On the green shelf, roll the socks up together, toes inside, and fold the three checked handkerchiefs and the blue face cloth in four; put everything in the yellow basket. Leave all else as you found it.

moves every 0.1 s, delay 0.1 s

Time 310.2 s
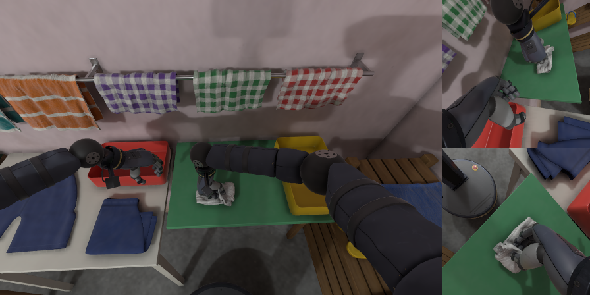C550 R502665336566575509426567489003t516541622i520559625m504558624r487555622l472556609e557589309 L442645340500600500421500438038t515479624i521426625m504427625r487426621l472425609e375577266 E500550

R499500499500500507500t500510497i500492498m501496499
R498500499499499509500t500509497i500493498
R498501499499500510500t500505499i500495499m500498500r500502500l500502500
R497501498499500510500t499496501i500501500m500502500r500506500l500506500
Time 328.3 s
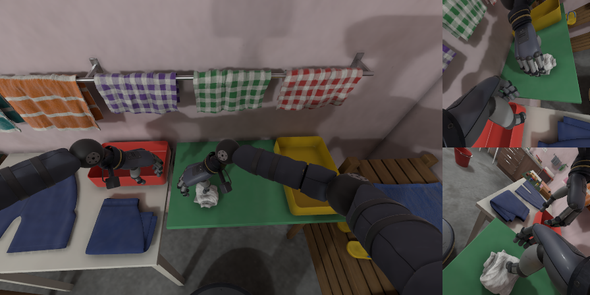C550 R480659334497600500401497487046t515517624i521577625m504578625r487578622l472580610e573599301 L442645340500600500421500438038t515479624i521426625m504427625r487426621l472425609e375577266 E500550

R509499501t500499500
R514498502500501501500
R517497502500501501500i500501500r500501500
R518498502500502502500e518498497
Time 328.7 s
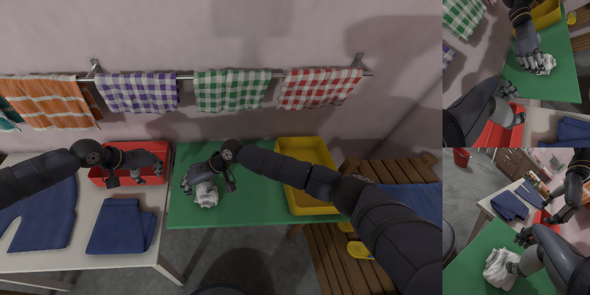C550 R484658334496600499401496488046t515516624i521577625m504578625r487578622l472580610e576599300 L442645340500600500421500438038t515479624i521426625m504427625r487426621l472425609e375577266 E500550

R517500502500502502500
R516502502499501503500
R514505501499501504500
R512508501499501505500
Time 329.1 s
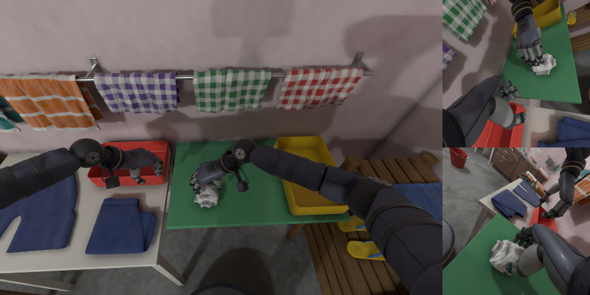C550 R491658335492600499401492490047t515516624i521578625m504578625r487579622l472580610e583599298 L442645340500600500421500438038t515479624i521426625m504427625r487426621l472425609e375577266 E500550

R510510501499500506500
R508511501500500507500
R506511500500500507500
R505511500499500507500
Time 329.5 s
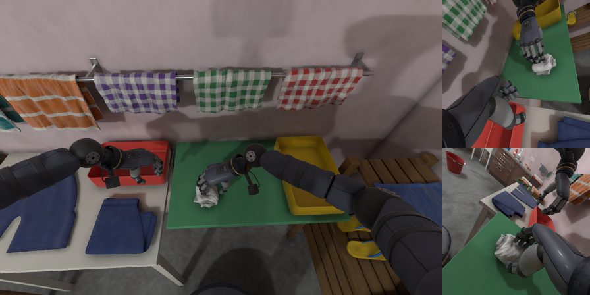C550 R495662336483599498402483491047t515516624i521578625m504578625r487579622l472580610e587603294 L442645340500600500421500438038t515479624i521426625m504427625r487426621l472425609e375577266 E500550

R503510500499500507500
R502510500500500506500
R501509500500500506500
R501508500499500505500
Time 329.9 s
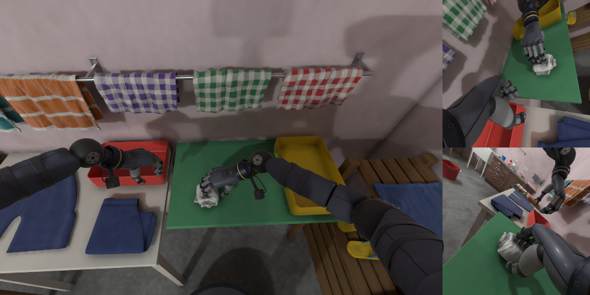C550 R496667336473596497404473491047t515516624i521578625m504578625r487579622l472580610e587607290 L442645340500600500421500438038t515479624i521426625m504427625r487426621l472425609e375577266 E500550

R501506500500500504500
R501503500500500502500
R501501500m501500501
hold
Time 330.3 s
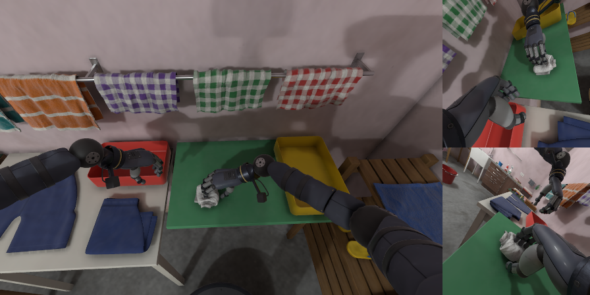C550 R496669336467594497406467492047t515516624i521579625m504578625r487579622l472580610e586609287 L442645340500600500421500438038t515479624i521426625m504427625r487426621l472425609e375577266 E500550

Ri499499500
Rt500499500
hold
hold
R500501500m500500499
hold
Rt500498500
Ri501499500m500499500
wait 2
R499501499t500502500i500498500r500495500l500495500
R499501499500500501500t500507499i500496500m500499500
R498502499t501515498i499493499m500497500
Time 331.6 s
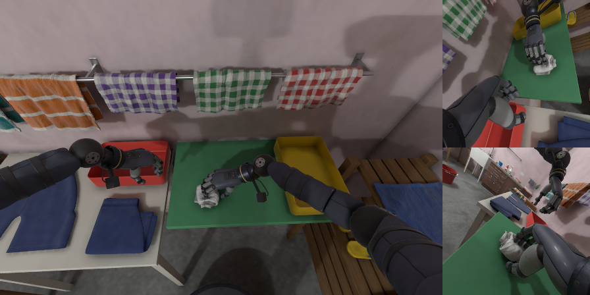C550 R496669336467594497406467492047t515516624i521578625m504578625r487576622l472577610e586609287 L442645340500600500421500438038t515479624i521426625m504427625r487426621l472425609e375577266 E500550

R498501500500500501500t501515498i499492499m500496500r500497500
R498501500t501517496i500489498m500493499r500497500l500497500
R498501499500499501500t501516496i500489498m500493499r500495500l500496500
R498501499t501511497i500491499m500493499r500495500l500495500
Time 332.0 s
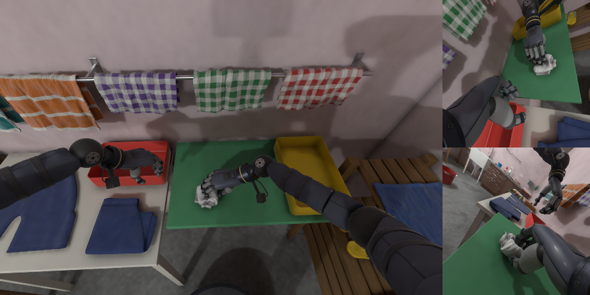C550 R495669336465594497407465491022t516534621i521569624m504573624r487572622l472574610e585610287 L442645340500600500421500438038t515479624i521426625m504427625r487426621l472425609e375577266 E500550

R498501500t500505499r500495500l500495500
R498501500t500500501m500496500r500496500l500496499
Rt500499501i500496500r500496500l500496499
R499501500m500497500
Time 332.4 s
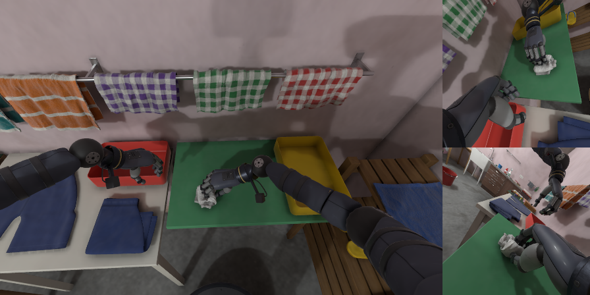C550 R494669335465593496407465491016t516537622i521566624m504569624r487566622l472568609e584610287 L442645340500600500421500438038t515479624i521426625m504427625r487426621l472425609e375577266 E500550

R498501500500500499500t500502500i500496500m500497500r500497499l500498500
R498501500500500498500i500496499m500496500l500498500
R498501499t500505499i500495499r500498500
R498501499500500498500t501508498i500494499m500496500r501498500l500498500
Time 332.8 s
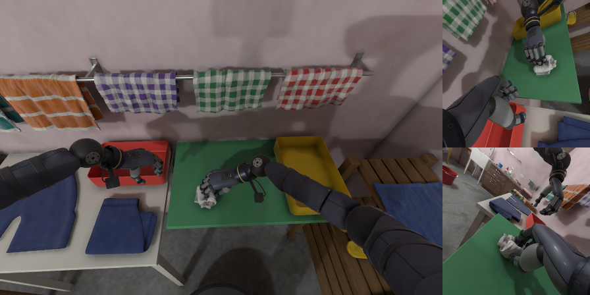C550 R494669335466594496407466491015t516535623i521564625m504567625r487563621l472565609e584610288 L442645340500600500421500438038t515479624i521426625m504427625r487426621l472425609e375577266 E500550

R498501500500500498500t501510497i500493498m500495499r501498500
R499501500500500498500t501514495i500491497m500494498r500498500l501498500
R499502500501500497500t501514495i499490497m500494498r500498500
R500502500501500496500t501515494r500498500
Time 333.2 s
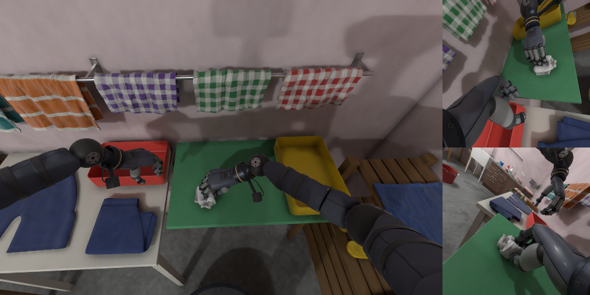C550 R493669335468595497406468491011t516538622i521562624m504565624r488561622l472563609e584609288 L442645340500600500421500438038t515479624i521426625m504427625r487426621l472425609e375577266 E500550

R500501500500500496500l500499500
R501501500500500497500i500490497
R500502500500500497500m500494499r500499500
R501502500500501496500i500489497l500499500
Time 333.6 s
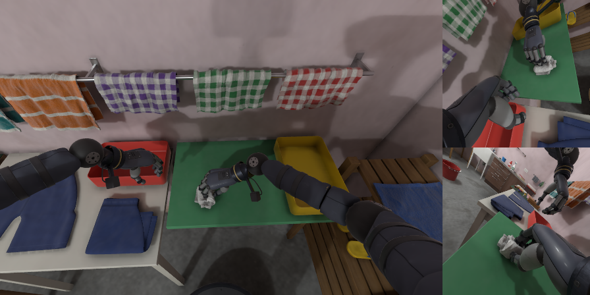C550 R493668335473596498404473490010t516539622i521563625m504564624r488560622l473562609e584608290 L442645340500600500421500438038t515479624i521426625m504427625r487426621l472425609e375577266 E500550

R501501500500500496500
R501502500500500497500t501515495r500498500
R501502500500500497500m501494498l500499500
R501502500500500496500i500488496
